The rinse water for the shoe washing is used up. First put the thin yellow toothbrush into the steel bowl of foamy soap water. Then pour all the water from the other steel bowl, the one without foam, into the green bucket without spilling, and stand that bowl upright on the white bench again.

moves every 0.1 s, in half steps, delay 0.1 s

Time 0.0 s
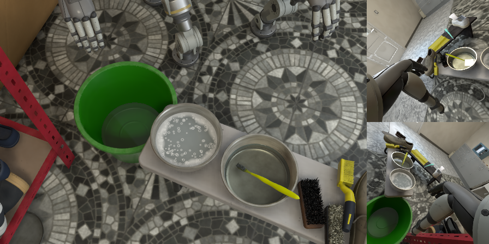C565 R449688390500600500540500408081t513490603i518589604m503590605r489590602l476588586e421586459 L561680389500600500460500592081t513510603i518411604m503411605r489410602l476412586e581668477

hold
R503502497t500503501i500497501m500496500r500496500l500497501
R508504494501502499500t500507501i500493501m500493500r500493500l500495503
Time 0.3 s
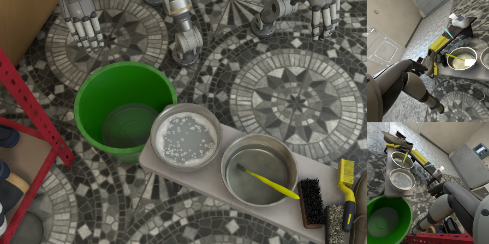C565 R450688390500600500540500408081t513491604i518588605m503588605r490588602l476586587e421586460 L561680389500600500460500592081t513510603i518411604m503411605r489410602l476412586e581668477

R517508488501506499500t500510501i500490501m500490500r500490500l500493504
R526512481501508499500t500511500i500489500m500489500r500490500l500494503
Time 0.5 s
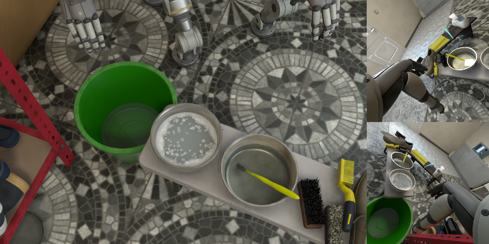C565 R452689388501600501537501407070t513498605i518580606m503581605r490581602l476582589e422590461 L561680389500600500460500592081t513510603i518411604m503411605r489410602l476412586e581668477

R538518472503512497500t500511500i500490500m500489500r500489500l501494503
R547524465506514497500t500511500i500490500m500489500r500489500l501493502
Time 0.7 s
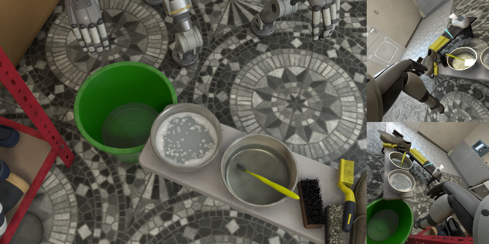C565 R455691386502600502534501406060t513503604i518575605m503576605r490576602l476579590e424598464 L561680389500600500460500592081t513510603i518411604m503411605r489410602l476412586e581668477

R557528455507518496500t500511500i500489500m500489500r500489500l500491502
R567532447506522494500t500511500i500489500m500489500r500489500l500489501
